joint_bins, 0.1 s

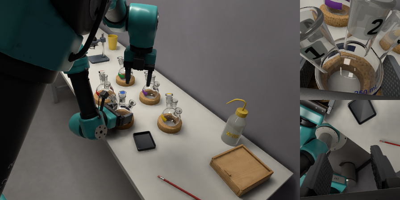R joints -28 32 96 -20 64 4, 589 -61 284, -2 -1 -100, 58 -82 0, 57. L joints -21 59 122 21 -80 160, 630 52 58, 98 -6 -17, -6 -100 0, 91. Camera 138 -442 625, 66 48 -58, 64 -76 10

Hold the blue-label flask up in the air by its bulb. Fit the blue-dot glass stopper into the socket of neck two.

128 128 128 128 128 128 154 128 128 128 128 128 128 255
